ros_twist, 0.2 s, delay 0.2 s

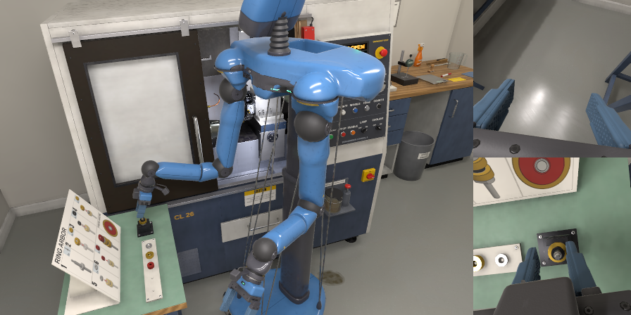R 526 -353 112, 36 -11 -93, -29 -96 0, 36. L 495 325 126, 68 15 -72, -1 -98 -21, 94. Base. Camera 821 856 1068, -49 -70 -52, -81 59 -5

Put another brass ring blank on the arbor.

right_twist: {linear: {x: 0.048, y: 0.193, z: -0.044}, angular: {x: 0.01, y: 0.08, z: 0.41}}
right_gripper: {position: 0.052}
left_twist: {linear: {x: 0.000, y: 0.000, z: 0.000}, angular: {x: 0.00, y: 0.00, z: 0.00}}
left_gripper: {position: 0.094}
cmd_vel: {linear: {x: 0.000, y: 0.000}, angular: {z: 0.00}}
